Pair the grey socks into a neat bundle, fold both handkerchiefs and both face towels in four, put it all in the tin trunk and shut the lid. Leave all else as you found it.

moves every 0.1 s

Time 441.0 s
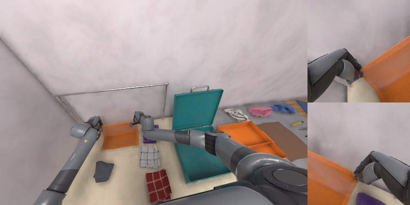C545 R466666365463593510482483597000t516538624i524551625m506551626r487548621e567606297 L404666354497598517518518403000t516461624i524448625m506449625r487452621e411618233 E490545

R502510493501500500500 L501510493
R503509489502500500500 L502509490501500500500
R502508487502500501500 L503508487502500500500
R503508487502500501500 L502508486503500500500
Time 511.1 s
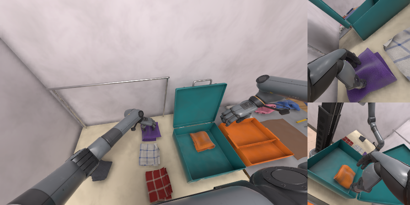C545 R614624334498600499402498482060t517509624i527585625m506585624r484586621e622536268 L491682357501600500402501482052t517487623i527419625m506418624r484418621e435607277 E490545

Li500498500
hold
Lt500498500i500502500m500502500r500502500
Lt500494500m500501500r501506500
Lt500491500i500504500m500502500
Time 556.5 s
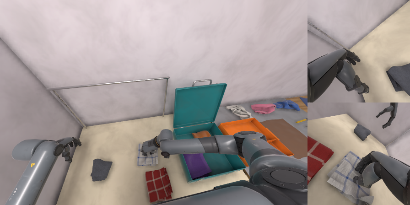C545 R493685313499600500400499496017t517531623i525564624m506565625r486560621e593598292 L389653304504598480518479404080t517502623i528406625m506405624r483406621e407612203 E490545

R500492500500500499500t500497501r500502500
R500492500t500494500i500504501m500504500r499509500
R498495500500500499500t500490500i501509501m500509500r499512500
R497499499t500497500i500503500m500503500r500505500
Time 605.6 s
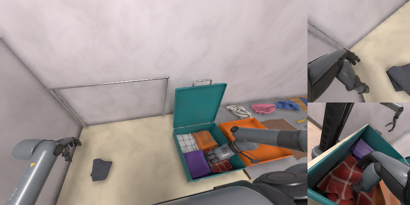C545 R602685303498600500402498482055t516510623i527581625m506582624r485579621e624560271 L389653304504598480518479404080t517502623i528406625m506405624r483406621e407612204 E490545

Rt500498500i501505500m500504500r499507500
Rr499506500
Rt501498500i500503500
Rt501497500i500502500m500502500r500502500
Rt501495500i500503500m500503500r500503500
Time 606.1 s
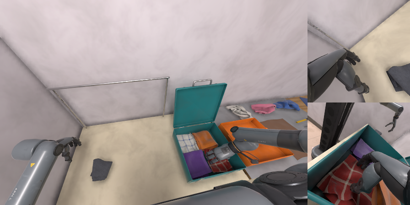C545 R602685303498600500402498482061t517508623i527586625m506586624r484586621e624560271 L389653304504598480518479404080t517502623i528406625m506405624r483406621e407612204 E490545

R499501500
Rt500495500
Rt500495500i500502500m500502500r500502500
Rt500495500i500503500m500503500r500502500
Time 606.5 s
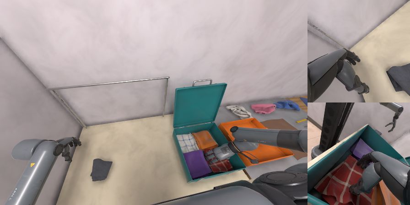C545 R602685303498600500402498482068t517503623i527588625m506588624r484589621e624560271 L389653304504598480518479404080t517502623i528406625m506405624r483406621e407612204 E490545

Ri500502500r500502500
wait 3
Rt500501500
hold
hold
R500498499t500501500
R499495499t500502500
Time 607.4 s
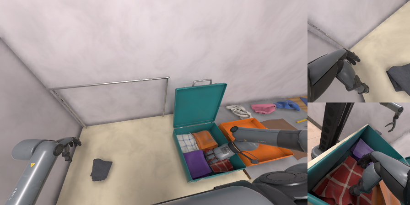C545 R602684302498600500402498482073t517501623i528590625m506591624r484590621e624560270 L389653304504598480518479404080t517502623i528406625m506405624r483406621e406612204 E490545

R499493500
R499491500
R499483500
R498475501
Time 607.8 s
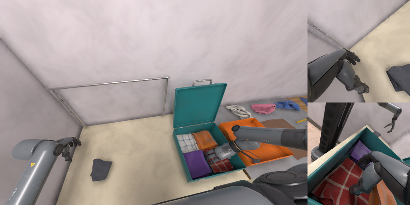C545 R601680302497600500402497482072t517502623i528590625m506591624r484590621e624556269 L389653304504598480518479404080t517502623i528406625m506405624r483406621e406612204 E490545

R497470501
R497471500
R498482500
hold
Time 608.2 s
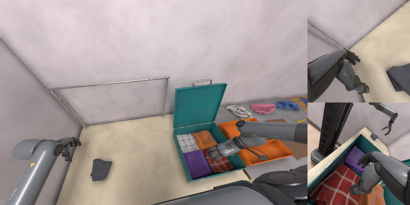C545 R601669303498600500402498482072t517502623i528590625m506591624r484590621e625546267 L389653304504598480518479404080t517502623i528406625m506405624r483406621e407612204 E490545

hold
hold
hold
R494487504
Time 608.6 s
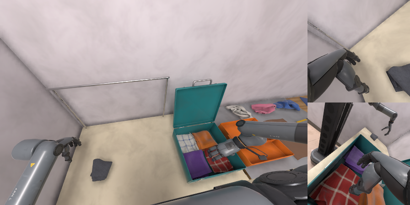C545 R600669303497600500402497482072t517502623i528590625m506591624r484590621e624546267 L389653304504598480518479404080t517502623i528406625m506405624r483406621e406612203 E490545

R489473508
R486467510500500499500
R483469510t500503500i500498500m500498500r500498500
R473478514500501499500t500505500m500499500
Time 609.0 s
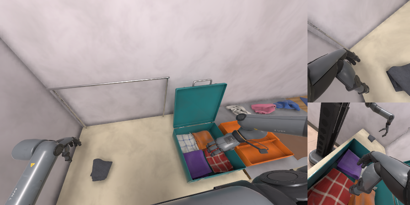C545 R595657307498600500402498482071t517503623i527590625m506591624r484590621e624538265 L389653304504598480518479404080t517502623i528406625m506405624r483406621e407612204 E490545

R462488518500502500500t500503500i500498500m500498500
R456493519t500503500i500498500r500497500
R455492519500501500500t500509500i500494500m500496500r500495500
R455492519501502500500t500503500i500496500m500495500r500496500
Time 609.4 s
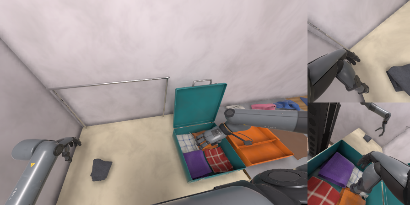C545 R577652314499600499401499484062t517509623i527586625m506588624r484586621e623540267 L389653304504598480518479404080t517502623i528406625m506405624r483406621e406612203 E490545

R455493518t500507500i500496500m500497500
R456496510500502501500t500498500i500500501m500498500e498513513
R458500501500502500500i500501500e497510513
R458502497500502500500i500501500
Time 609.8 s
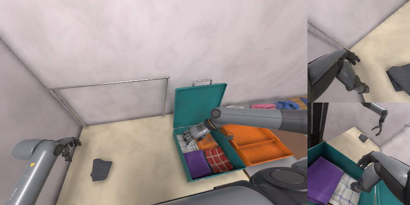C545 R558651319499600500401499487057t517511623i527584625m506584624r484584621e622545272 L389653304504598480518479404080t517502623i528406625m506405624r483406621e406612204 E490545

R458502496500502500500
R459503496500502500500
R459502497501502500500
R458502497501502500500
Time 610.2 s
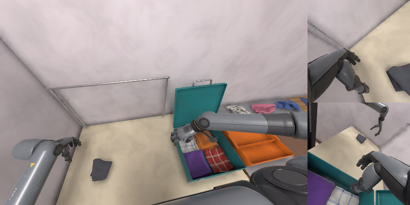C545 R540652318499600500401499489058t517510623i527584625m506584624r484584621e621552278 L389653304504598480518479404080t517502623i528406625m506405624r483406621e406612204 E490545

R458502497500502500500
R458502497500502500500
R458502496500502500500
R456504492501502501500
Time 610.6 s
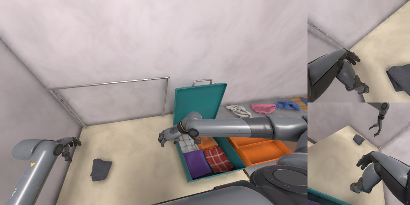C545 R522653316500600500400500492058t517510623i527584625m506584624r484584621e616563286 L389653304504598480518479404080t517502623i528406625m506405624r483406621e406612204 E490545

R455505488501503501500
R455506485500503500500
R454506485500503500500
R454506485501503500500
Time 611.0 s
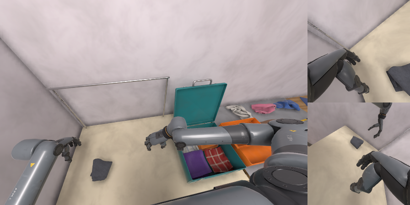C545 R502655311500600500400500496058t517510623i527584625m506584624r484584621e608579291 L389653304504598480518479404080t517502623i528406625m506405624r483406621e406612204 E490545

R454506486501503501500
R454505486500503501500
R454506485500503500500
R454506486501503500500
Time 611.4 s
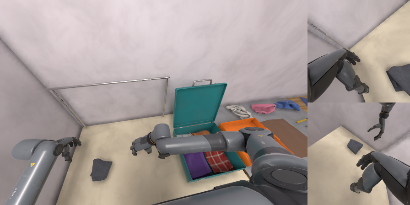C545 R482658305500600500400500500058t517510623i527584625m506584624r484584621e594595293 L389653304504598480518479404080t517502623i528406625m506405624r483406621e406612204 E490545

R454506486
R454505485500502501500
R454505486500503501500
R456506487500503500500
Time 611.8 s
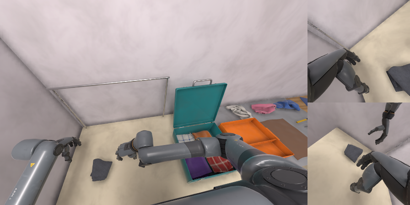C545 R465660299499600500400499503058t517510623i527584625m506584624r484584621e576607294 L389653304504598480518479404080t517502623i528406625m506405624r483406621e406612204 E490545

R458506488
R459506488501502501500
R460506489501502501500
R460506488500502501500
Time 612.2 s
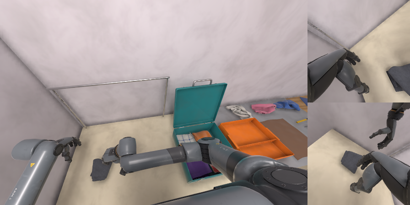C545 R444663293500600500400500507058t517510623i527584625m506584624r484584621e558612292 L389653304504598480518479404080t517502623i528406625m506405624r483406621e407612204 E490545

R459506489e460502494
R459506489500502500500e460500493
R462506490
R477504493
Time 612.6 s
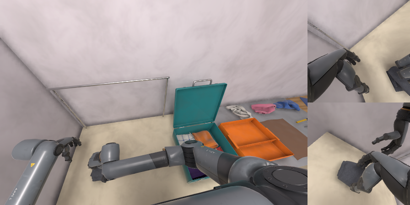C545 R427666289500600500400500509058t517510623i527584625m506584624r484584621e540613288 L389653304504598480518479404080t517502623i528406625m506405624r483406621e407612204 E490545

hold
hold
hold
hold
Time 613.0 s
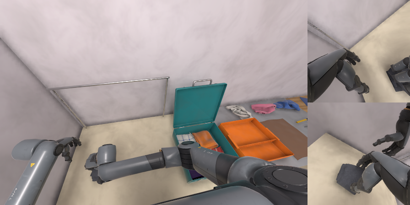C545 R425666288500600500400500509058t517510623i527584625m506584624r484584621e538613288 L389653304504598480518479404080t517502623i528406625m506405624r483406621e406612204 E490545

hold
R499506500
R499512500
R500515500
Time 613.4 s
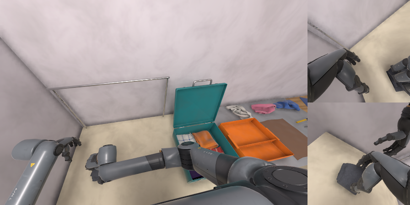C545 R425669288500600500400500509058t517510623i527584625m506584624r484584621e538613287 L389653304504598480518479404080t517502623i528406625m506405624r483406621e407612204 E490545

R500514500
R498514500
R496514500
R495514500
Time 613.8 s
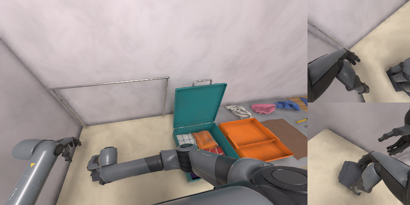C545 R424675288500600500400500509058t517510623i527584625m506584624r484584621e537614285 L389653304504598480518479404080t517502623i528406625m506405624r483406621e406612204 E490545

R495513500
R496511501e494498499
R498510501e495496503
R498509501e496496504
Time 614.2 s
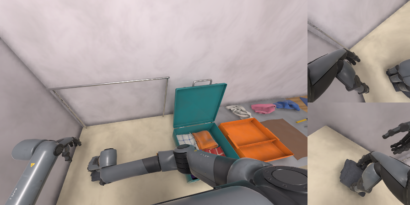C545 R422680289500600500400500509058t517510623i527584625m506584624r484584621e534613285 L389653304504598480518479404080t517502623i528406625m506405624r483406621e407612204 E490545

R498510500e496497503
R499509500e496497503
R500509501e497496503
R501510501m500501501e497496503
